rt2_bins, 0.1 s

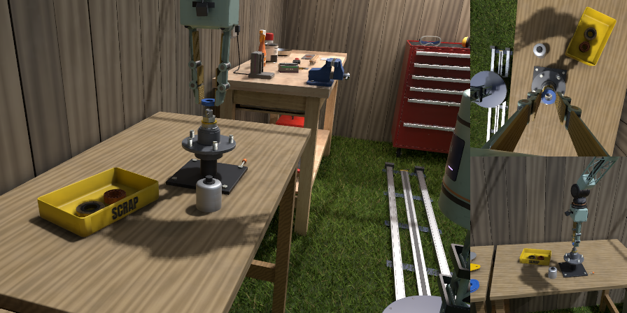R 769 256 225, 0 -1 -100, 100 -3 0, 39. Base. Camera 423 1234 460, 25 -90 -36, -96 -28 3

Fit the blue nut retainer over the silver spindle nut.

0 128 128 128 128 128 128 212 128 128 128
